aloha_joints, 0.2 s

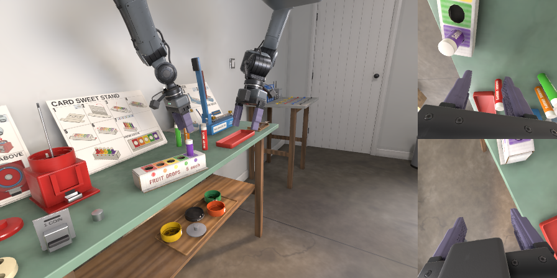R joints 21 10 -97 103 -30 -71 62, 111 136 994, 13 31 -94, 93 -38 0, 78. L joints 59 50 -105 103 -48 -13 22, 322 202 985, -11 -25 -96, 92 -38 0, 52. Torso joints 703. Base. Camera -160 842 1176, 49 -82 -29, -87 -50 -6
[1.026, 0.878, -1.829, 1.803, -0.841, -0.222, 0.388, 0.56, 0.367, 0.172, -1.696, 1.806, -0.519, -1.246, 1.088, 0.83, 0.703, 0.000, 0.000, 0.000]

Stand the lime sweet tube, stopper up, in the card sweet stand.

[1.056, 0.751, -1.807, 1.697, -0.885, -0.186, 0.435, 0.56, 0.364, 0.173, -1.691, 1.809, -0.523, -1.248, 1.087, 0.83, 0.702, 0.000, 0.000, 0.000]
